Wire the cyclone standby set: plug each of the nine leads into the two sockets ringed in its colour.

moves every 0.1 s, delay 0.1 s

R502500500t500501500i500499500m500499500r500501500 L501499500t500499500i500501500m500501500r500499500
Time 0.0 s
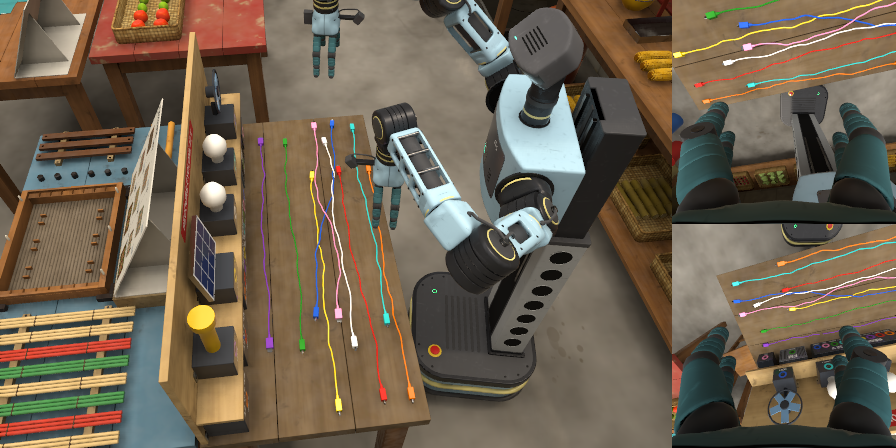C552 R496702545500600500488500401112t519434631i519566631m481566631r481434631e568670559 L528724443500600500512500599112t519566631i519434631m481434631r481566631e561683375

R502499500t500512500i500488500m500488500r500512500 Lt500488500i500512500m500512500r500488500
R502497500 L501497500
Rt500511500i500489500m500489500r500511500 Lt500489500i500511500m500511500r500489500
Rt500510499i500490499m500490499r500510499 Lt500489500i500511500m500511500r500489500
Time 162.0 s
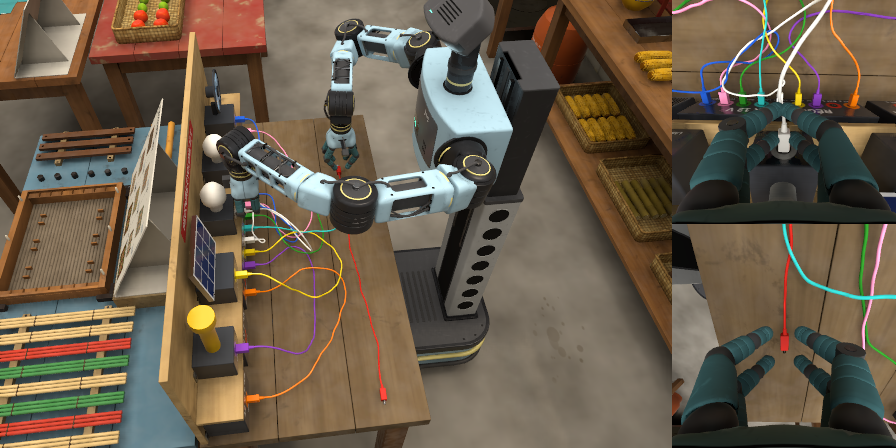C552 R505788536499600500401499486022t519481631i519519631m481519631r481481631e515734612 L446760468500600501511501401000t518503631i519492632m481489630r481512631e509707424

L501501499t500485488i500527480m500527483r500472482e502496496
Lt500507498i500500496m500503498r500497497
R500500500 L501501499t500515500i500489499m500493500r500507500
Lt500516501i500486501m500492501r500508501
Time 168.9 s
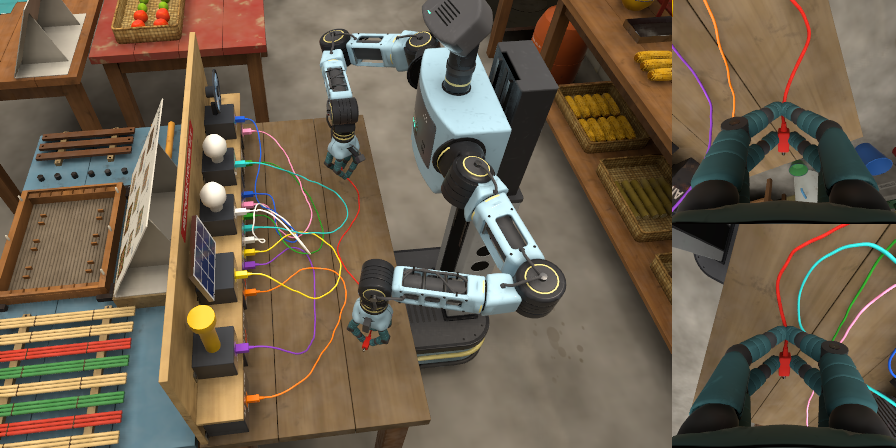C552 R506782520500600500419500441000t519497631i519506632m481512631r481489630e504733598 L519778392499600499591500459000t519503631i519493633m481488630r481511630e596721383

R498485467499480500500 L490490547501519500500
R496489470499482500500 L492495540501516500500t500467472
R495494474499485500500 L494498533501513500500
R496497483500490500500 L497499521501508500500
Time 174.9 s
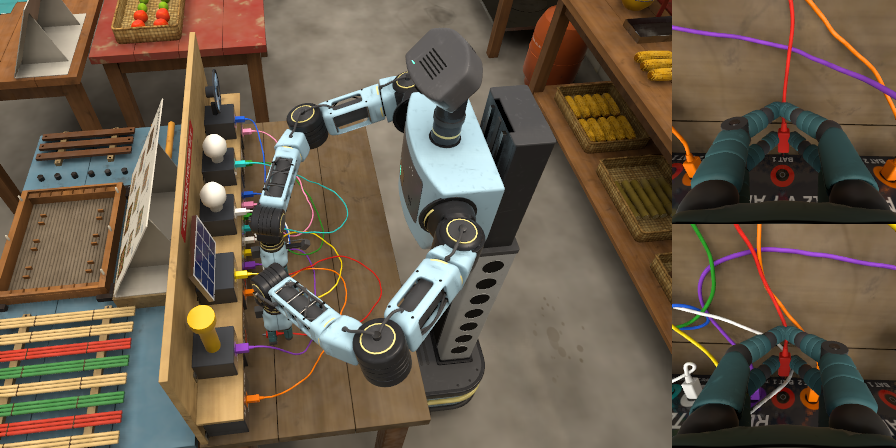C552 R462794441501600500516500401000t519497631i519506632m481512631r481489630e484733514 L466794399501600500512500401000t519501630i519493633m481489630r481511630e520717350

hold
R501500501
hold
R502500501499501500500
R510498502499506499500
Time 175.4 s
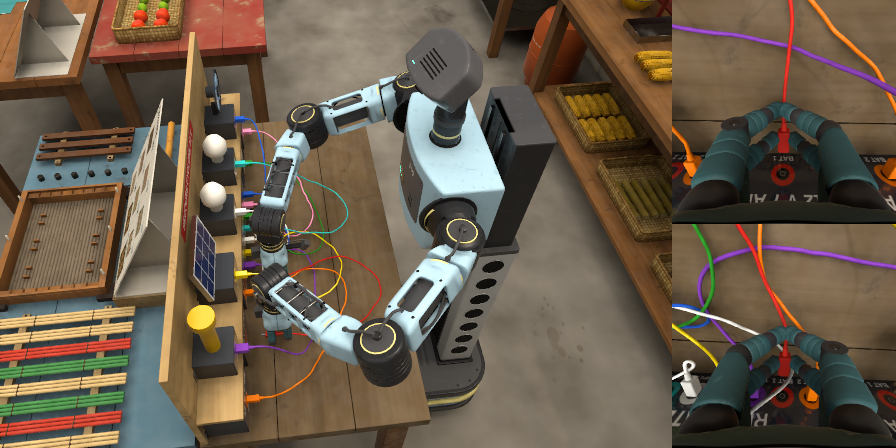C552 R462794441500600500516500401000t519497631i519506632m481512631r481489630e484733514 L466794399500600500512500401000t519501630i519493633m481489630r481511630e520717350

R519496503499512498500e499498506
R525493505500517497500e499499508
R526492506500520496500
R526491506499522496500
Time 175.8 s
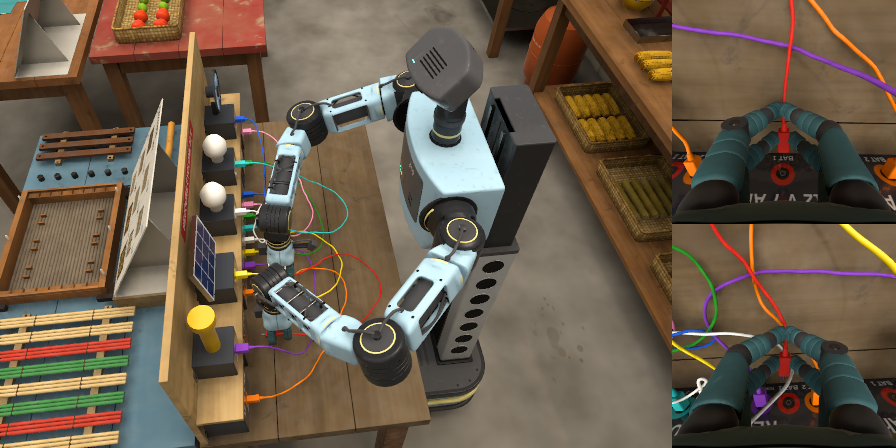C552 R468793441502600499502499400000t519497631i519506632m481512631r481489630e484732516 L466794399500600500512500401000t519501630i519493633m481489630r481511630e520717350

R526490506499522496500
R526489506499522496500
R525488506499522495500
R524488506500521495500
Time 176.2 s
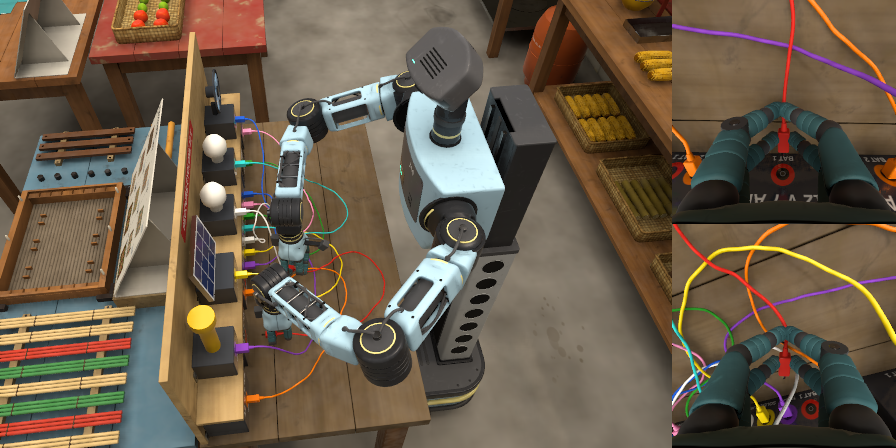C552 R476789443506600497476498403000t519497631i519506632m481512631r481489630e484734520 L466794399500600500512500401000t519501630i519493633m481489630r481511630e520717350

R521488506500519496500
R514491504500513498500
R508495503500507499500
hold
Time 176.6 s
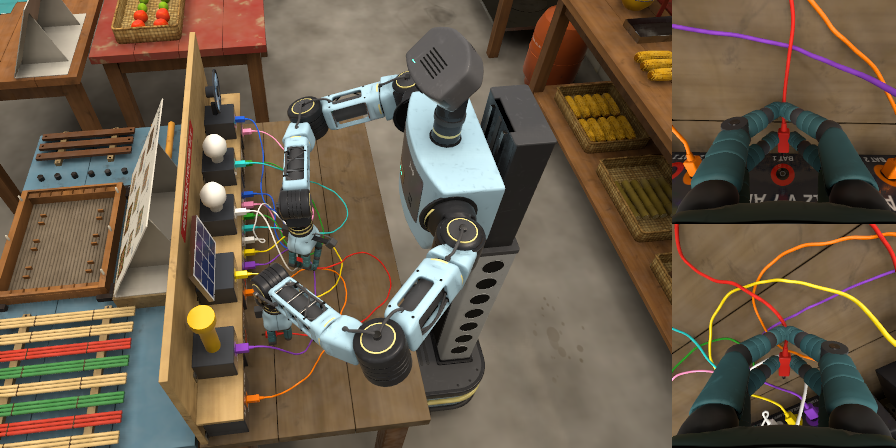C552 R483786444509599495457499410000t519497631i519506632m481512631r481489630e484735523 L466794399500600500512500401000t519501630i519493633m481489630r481511630e520717350

hold
hold
R500492499500493501500
R498484498500485502500
R496478496500480503500
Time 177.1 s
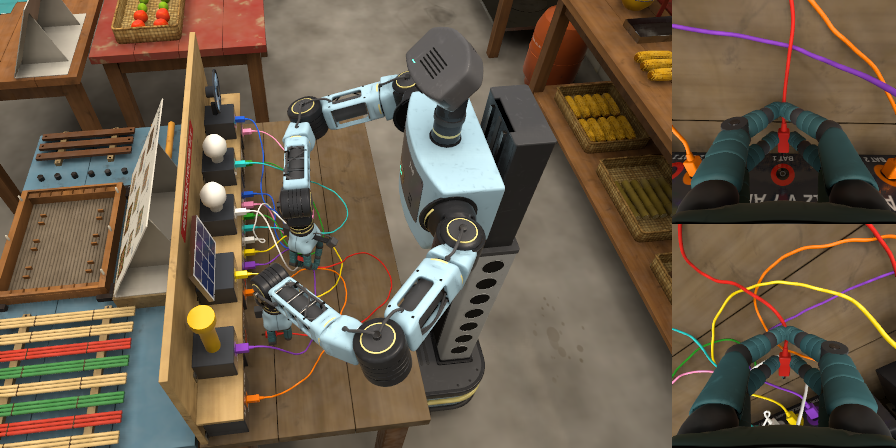C552 R483785444509600496459499409000t519497631i519506632m481512631r481489630e484734523 L466794399500600500512500401000t519501630i519493633m481489630r481511630e520717350

R494478495501478504500
R492479495501478504500
R489481495501478504500 L501499501
R485484495501479504500
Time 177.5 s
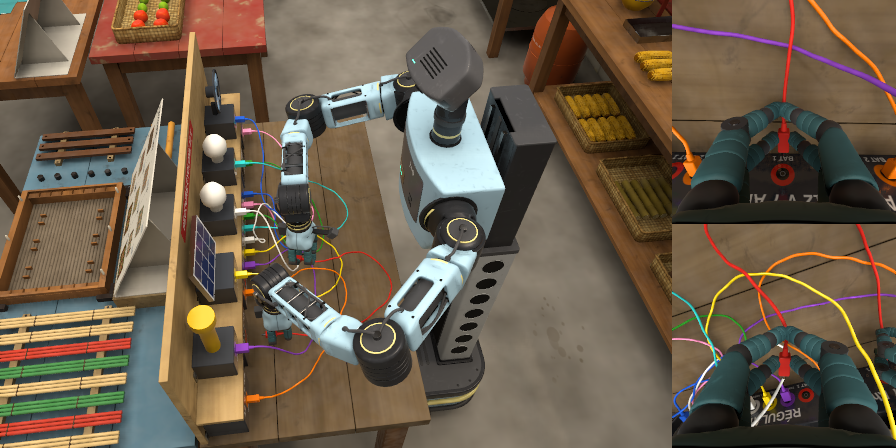C552 R480777442505600498484499401000t519497631i519506632m481512631r481489630e483730519 L466794399500600500512500401000t519501630i519493633m481489630r481511630e520717350

R482488495500479504500
R478493495500481504500
R473498496500484503500e500492492
R469505496500489502500e501495491
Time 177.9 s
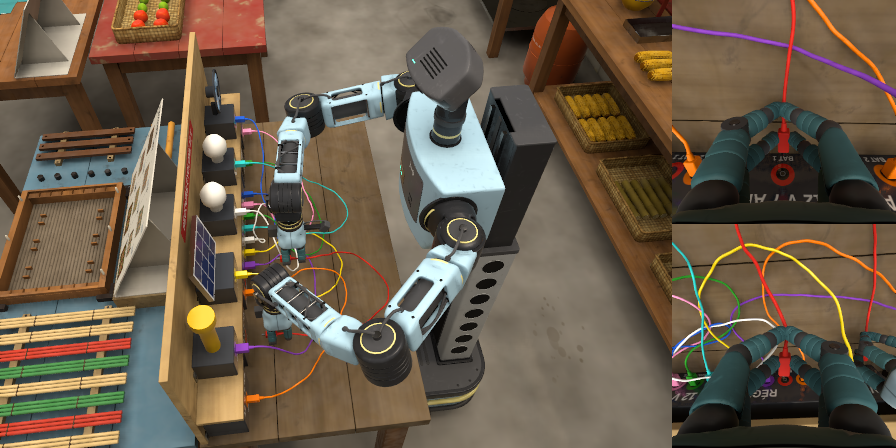C552 R473774440502600500508500400000t519497631i519506632m481512631r481489630e482726516 L466794399500600500512500401000t519501630i519493633m481489630r481511630e520717350

R466513497e501497490
R470522499e502505491
R476529501
R486535503
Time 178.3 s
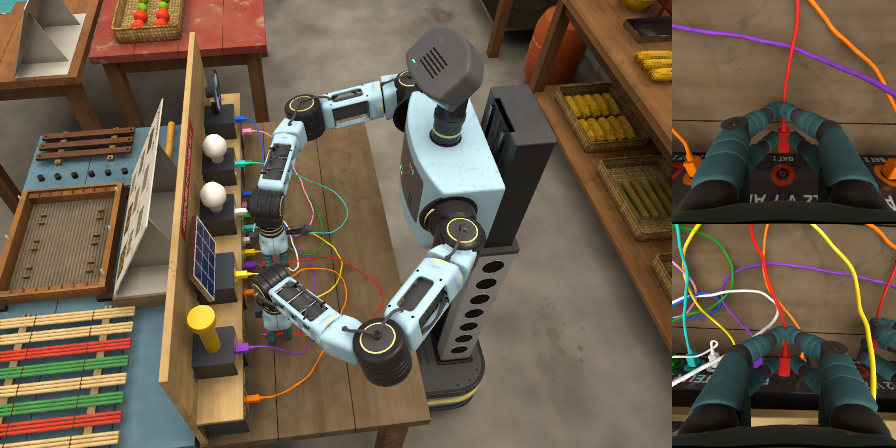C552 R462779439501600500516500401000t519497631i519506632m481512631r481489630e483725513 L466794399500600500512500401000t519501630i519493633m481489630r481511630e520717350

R493539504
R500536504
R502529504
R503518503
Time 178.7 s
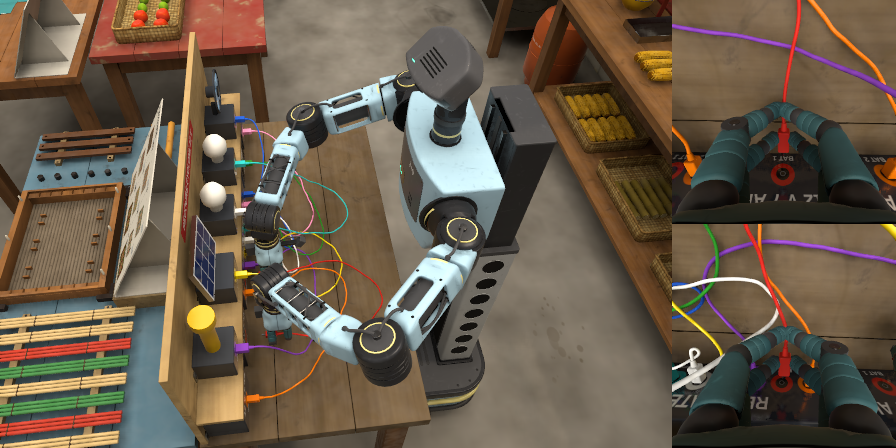C552 R460791440501600500515500401000t519497631i519506632m481512631r481489630e484730512 L466794399500600500512500401000t519501630i519493633m481489630r481511630e520717350

hold
hold
hold
hold
R496499500 L491500500
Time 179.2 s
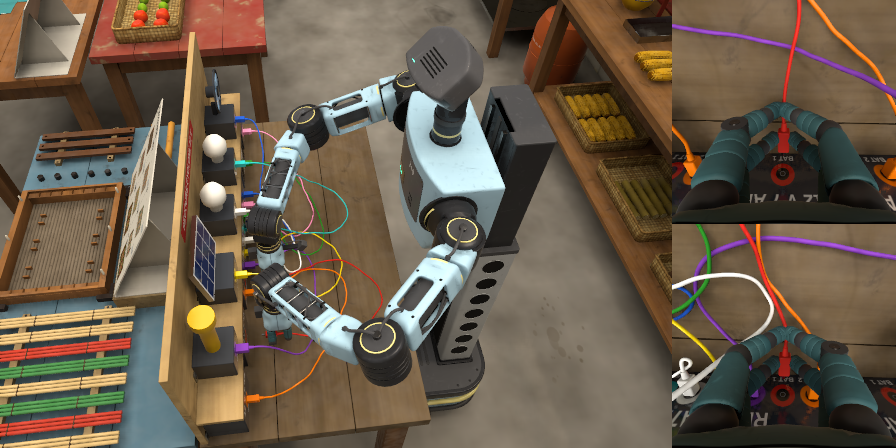C552 R460795440500600500515500401000t519497631i519506632m481512631r481489630e484733513 L466794399500600500512500401000t519501630i519493633m481489630r481511630e520717350

R490499500500500501500 L482500499
R485499499 L478500499500499501500
R485499499 L481500499
R488499500 L487500499
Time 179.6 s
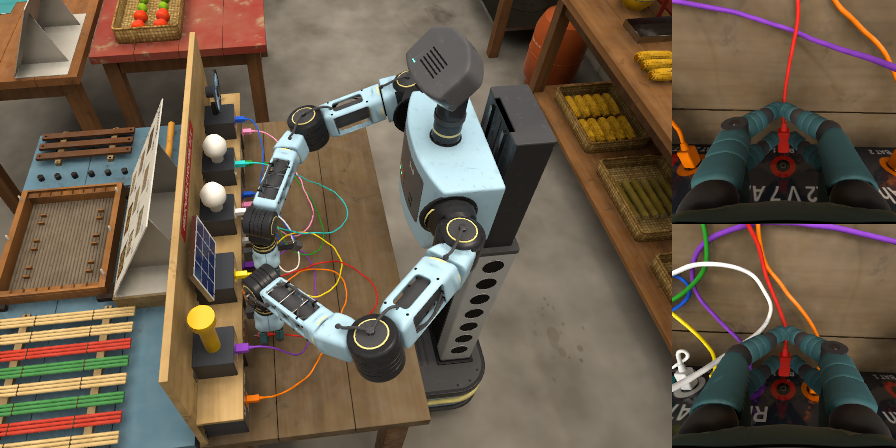C552 R456795440500600500515500401000t519497631i519506632m481512631r481489630e485732511 L460795399500600500512500401000t519501630i519493633m481489630r481511630e518717352

R491499500 L490499499
R491499500 L491499500
R490499500 L490499500
R489499500 L489499500
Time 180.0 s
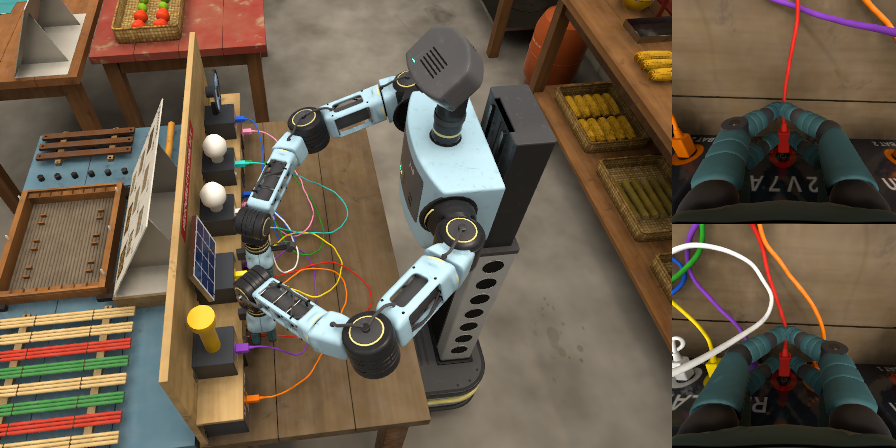C552 R453795440500600500515500401000t519497631i519506632m481512631r481489630e485732509 L457795398500600500513500401000t519501630i519493633m481488630r481511630e516717354

R488499500 L488499499
R488500500 L487499499
R488501500 L488500499
R489501500 L490501499500500500500t499467473
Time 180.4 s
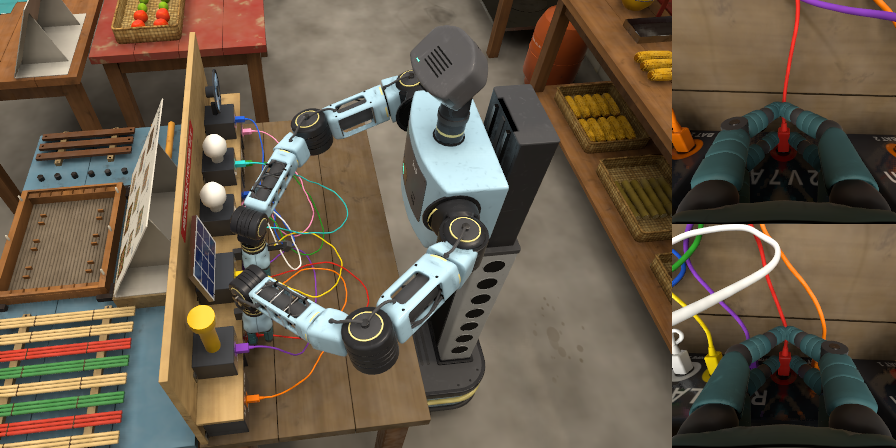C552 R451794439500600500515500401000t519497631i519506632m481512631r481489630e486732507 L454794398500600500512500401000t519501630i519493633m481489630r481511630e514718356

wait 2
L492501500
Lt500467473
R493501500t500534472i500453453m500454459r500545459 L493501500t500468474i500548451m500545460r500455460
R497501501t500525481i500462468m500462472r500537472 L497501500t500477483i500539466m500537473r500463473
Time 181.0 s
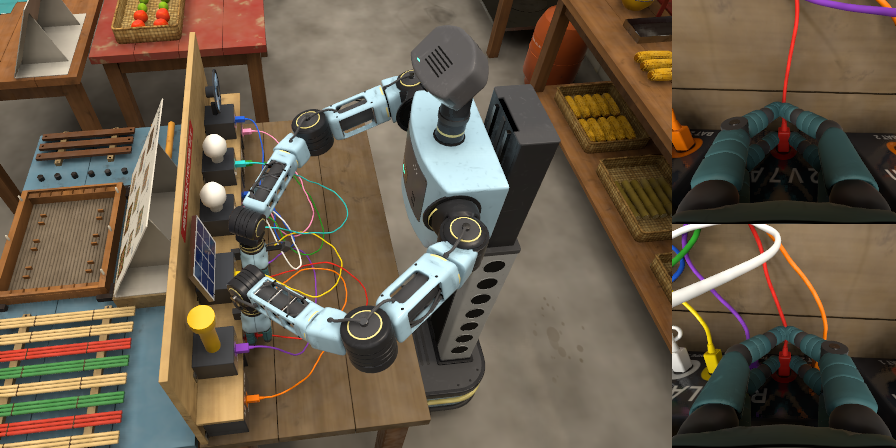C552 R450794439500600500515500401000t519497631i519506632m481512631r481489631e486732506 L454794398500600500512500401000t519501630i519493633m481489630r481511630e513718357

R500501501t500503494i500487490m500485492r500514492 L501501501t500499496i500514489m500515492r500485492
R501501501t500486500i500509499m500504500r500495500 L501501501t500516501i500491498m500495500r500505500
Rt500484500i500514500m500507500r500492500 Lt500518501i500488499m500492501r500508501
Rt500485502i500516501m500508501r500492501 Lt500518502m500492501r500508501
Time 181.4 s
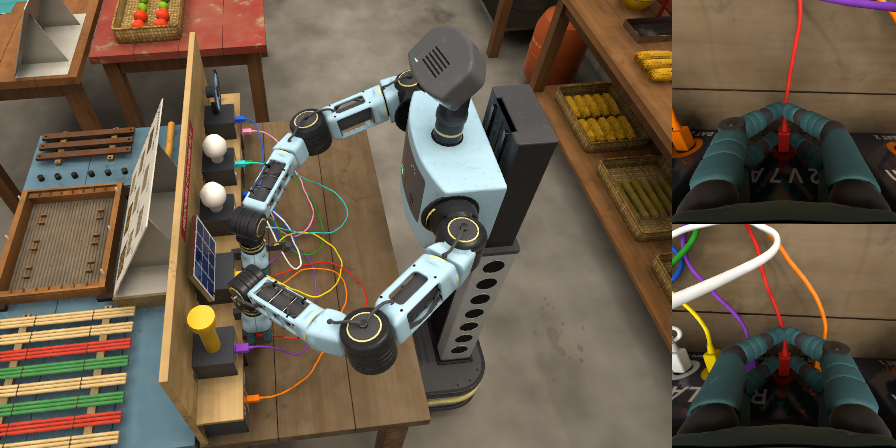C552 R450794439500600500515500401000t519494629i519506630m481513630r481487630e485732507 L454794398500600500512500401000t519506629i519493630m481488630r481513630e514718356

R502498502t500493501i500514501 L502498501t500507501m500494501
R505486502t500499500i500504500m500502500r500498500 L506486502t500501500m500498500r500502500
R508473502i500499500e496487507 L508473502t500498500i500499500
R511459502m500499500r500501500e494480508 L511458502m500501500r500499500
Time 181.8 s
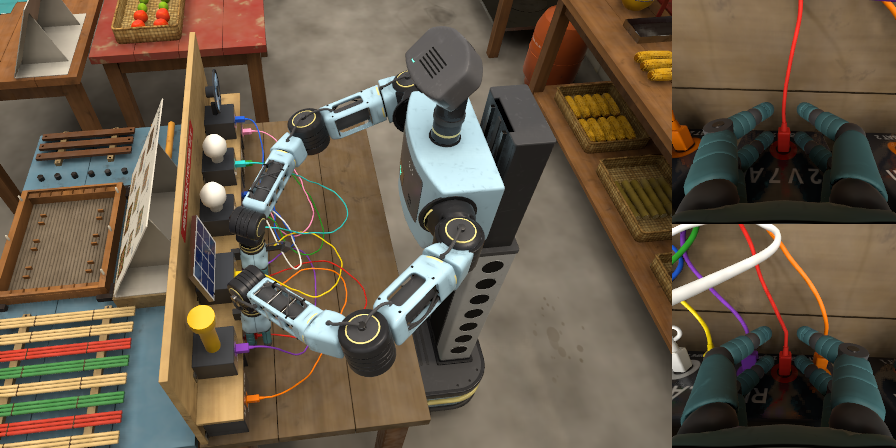C552 R450794439499600500515500401026t519480631i519522631m481520631r481480631e485731508 L454794398500600500512500401023t519520631i519481631m481480631r481520631e514718355

R513449503 L513449502
R515441503 L514441502e510478493
R517437503 L516437503e512476493
R519439504 L519438503
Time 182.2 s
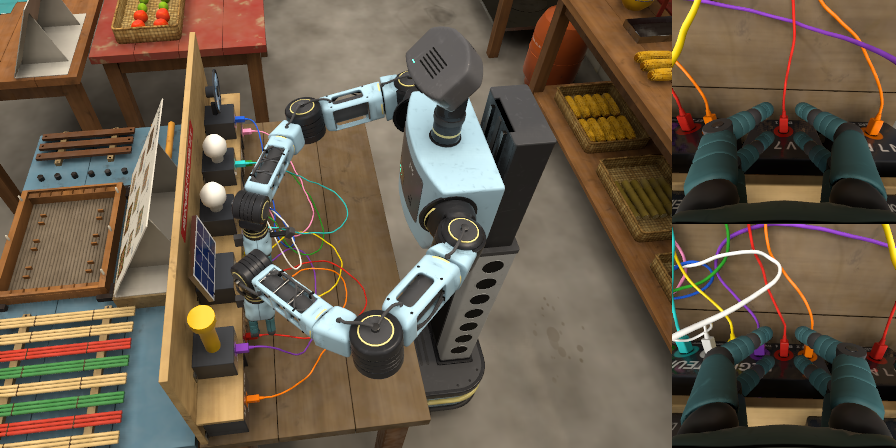C552 R454778440499600500515500401022t519481631i519519631m481519631r481481631e483724511 L458778398499600500512500401022t519519631i519481631m481481631r481519631e518712352

R523443505 L524442503
R531449508 L531449502
R539456511t500494500i500506500m500506500r500493500 L540456500t500506500i500494500m500494500r500506500
R548463514t500482500i500518500m500518500r500481500e499470517 L549463498t500518500i500482500m500482500r500518500
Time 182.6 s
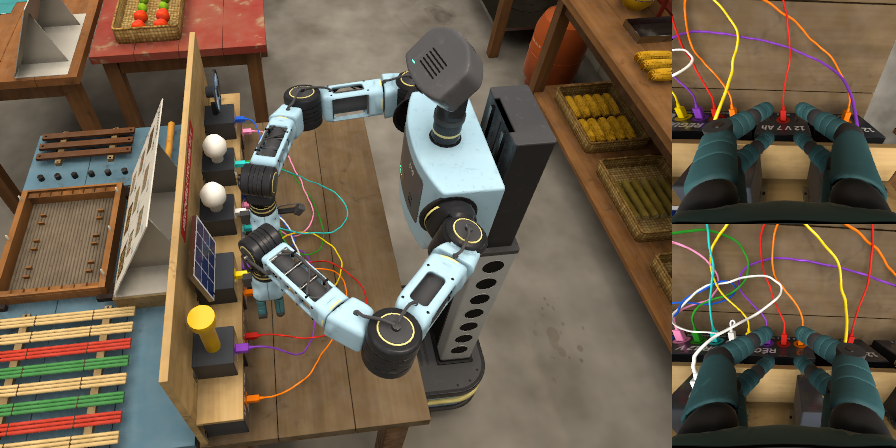C552 R461758441499600500515500401022t519481631i519519631m481519631r481481631e482716514 L466758399499600500512500401022t519519631i519481631m481481631r481519631e524705349

R553470517t500482500i500518500m500518500e500468521 L556469497t500518500i500481500m500481500r500518500
R553477518r500486500e502465521 L556476497
R549483518e502477517 L552483497
R541488515e502484512 L542488497i500497500m500497500r500503500
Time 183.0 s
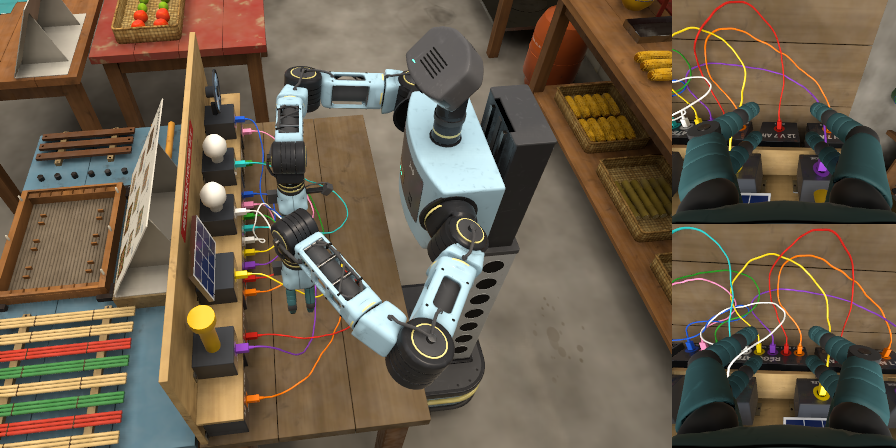C552 R478747445498600500515500401055t519464631i519535631m481535631r481465631e482707521 L483747398498600500512500401055t519536631i519465631m481465631r481535631e536704343

R532492512 L533491498
R520495508m500501500 L520495499
L511498500
R503499502
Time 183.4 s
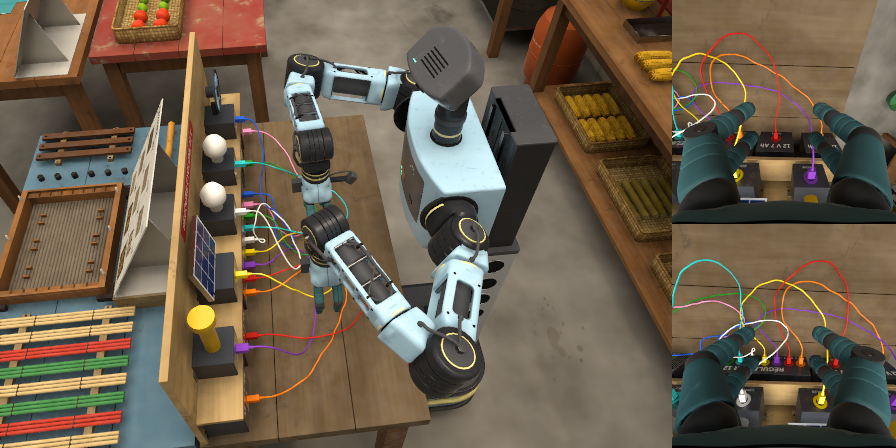C552 R490743449499600500515500401059t519462631i519537631m481537631r481462631e483702524 L495743396499600500512500401060t519538631i519462631m481462631r481537631e544705340

hold
hold
L501499501
hold
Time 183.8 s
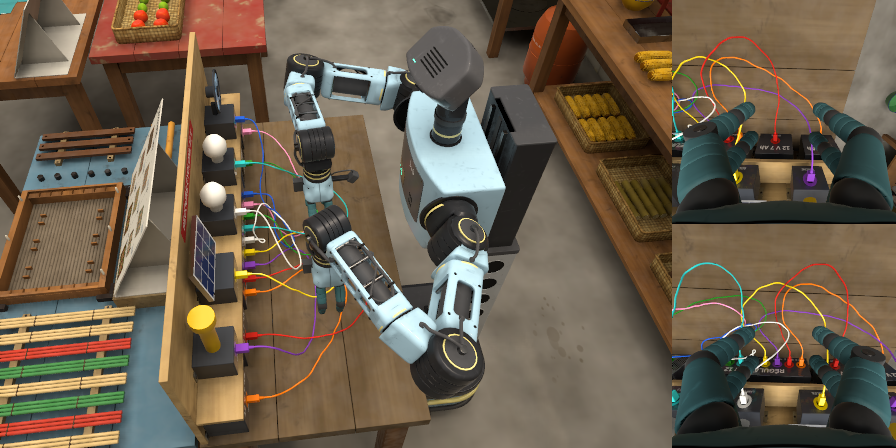C552 R490743450500600500515500401059t519462631i519537631m481538631r481462631e483702524 L496743396500600500512500401060t519538631i519462631m481462631r481538631e544705340

hold
hold
hold
hold
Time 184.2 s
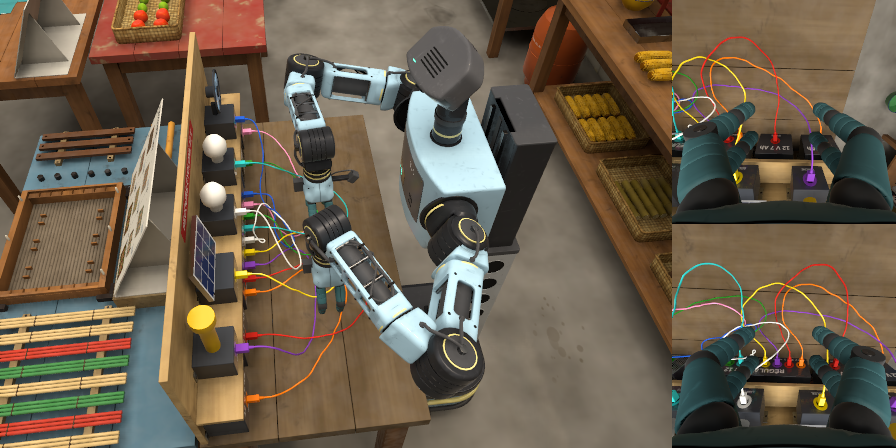C552 R490743450500600500515500401059t519462631i519537631m481538631r481462631e483702524 L496743396500600500512500401060t519538631i519462631m481462631r481538631e544705340

hold
hold
hold
hold
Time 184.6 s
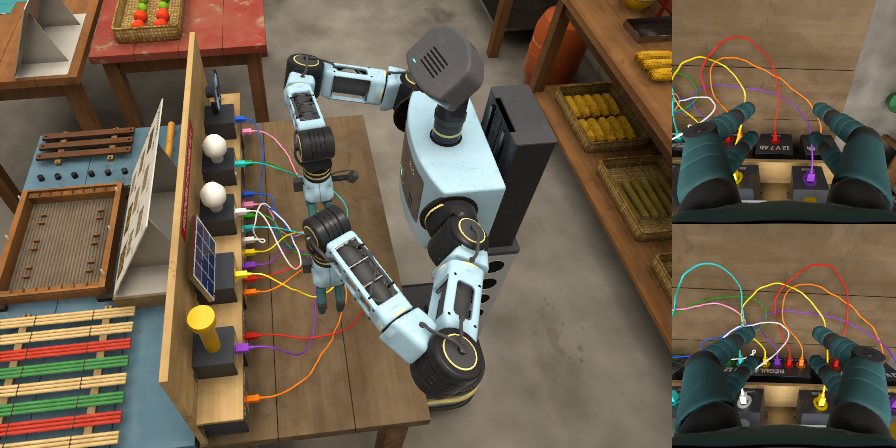C552 R490743450500600500515500401059t519462631i519537631m481538631r481462631e483702524 L496743396500600500512500401060t519538631i519462631m481462631r481538631e544705340

done
